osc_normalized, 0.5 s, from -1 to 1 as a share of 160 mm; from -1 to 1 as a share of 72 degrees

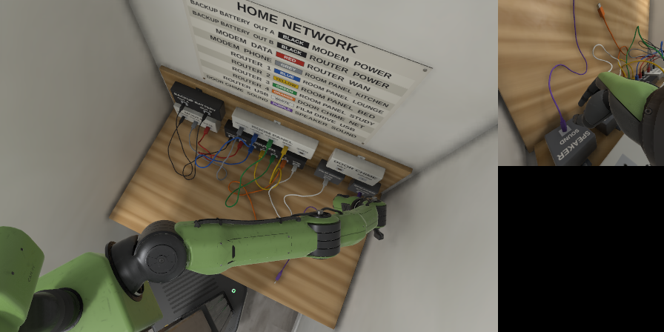R -12 -721 903, 19 -61 -77, 45 75 -48, 11, tips 15 29 125, 16 65 125, 7 44 74, -10 41 65. Base. Camera -56 -296 2063, 27 -15 -95, -49 -87 -1

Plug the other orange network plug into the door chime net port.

[-0.003, 0.011, 0.011, 0.010, -0.003, 0.010, 0.76, 0.000, 0.000, 0.000, -0.006, -0.002, 0.000, 0.000, 0.000, 0.000, 0.000, 0.000, 0.000, 0.000, 0.000, 0.000]
